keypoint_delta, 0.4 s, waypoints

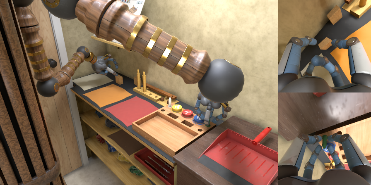R 308 644 946, -2 99 16, -89 -9 45, 35, tips 0 -28 179, 28 0 179, 0 27 179, -28 0 179. L -228 630 1570, 57 71 42, 59 0 -80, 70, tips 0 45 179, 50 0 179, 0 -45 179, 26 0 114. Base. Camera 1531, -2 46 89, 100 5 0

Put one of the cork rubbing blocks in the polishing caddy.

R524375466473499532477489515t500500499i500500499m500499500r500500499 L514519512504500495500500504t500500500i500500500m500499501r500500500 B500500500
